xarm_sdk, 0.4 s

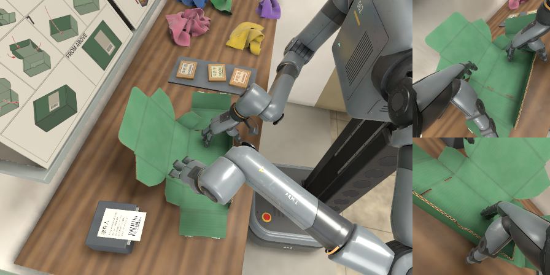R 409 60 28, -16 -1 -99, 99 5 -16, 96, tips 17 -9 122, 29 106 123, 6 107 124, -13 40 66. L 453 268 120, -19 -6 -98, -82 55 13, 96, tips 17 37 106, 32 -129 106, 6 -131 107, -21 -131 104. Base. Camera 424 581 808, 5 -56 -83, -99 -11 2
right.set_servo_cartesian([409.1, 59.9, 27.7, -171.0, 0.1, 93.0])
right.set_gripper_position(850)
right.move_thumb(17.4, -8.7, 122.5)
right.move_index(29.1, 106.4, 123.3)
right.move_middle(5.6, 107.3, 124.1)
right.move_ring(-13.1, 40.5, 66.3)
left.set_servo_cartesian([453.2, 268.2, 119.6, 172.6, -8.9, -122.8])
left.set_gripper_position(850)
left.move_thumb(16.7, 36.9, 106.2)
left.move_index(31.8, -129.3, 106.5)
left.move_middle(5.6, -131.1, 107.4)
left.move_ring(-20.5, -130.8, 104.1)
base.move(0.0, 0.0, 0.0)

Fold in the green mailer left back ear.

right.set_servo_cartesian([412.7, 57.6, 17.6, -163.6, -0.1, 93.2])
right.move_thumb(17.5, -8.3, 122.6)
right.move_index(29.0, 106.5, 123.6)
right.move_middle(5.6, 122.9, 121.3)
right.move_ring(-13.3, 40.6, 66.3)
left.set_servo_cartesian([467.4, 287.4, 115.8, 171.1, -13.0, -105.7])
left.move_thumb(16.8, 37.4, 105.9)
left.move_index(31.6, -129.1, 106.5)
left.move_middle(5.6, -130.9, 107.4)
left.move_ring(-20.3, -130.2, 104.3)
